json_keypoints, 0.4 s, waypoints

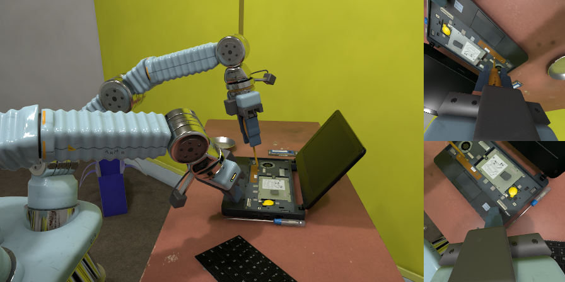R 637 -53 40, 36 50 -78, 81 -58 1, 0. L 669 113 103, 22 -3 -97, -43 89 -13, 25. Camera 666 -682 415, -11 92 -37, 99 12 -1
{"right": {"points": [593.0, -113.5, 134.2, 628.4, -47.4, 40.0, 644.7, -59.0, 40.1]}, "left": {"points": [641.8, 116.8, 220.0, 659.0, 133.1, 100.3, 678.5, 93.0, 106.1]}}

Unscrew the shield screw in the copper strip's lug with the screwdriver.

{"right": {"points": [593.5, -113.2, 131.9, 628.4, -47.1, 37.4, 644.9, -58.8, 37.5]}, "left": {"points": [643.2, 116.2, 215.7, 660.1, 113.3, 96.5, 679.6, 111.7, 101.0]}}
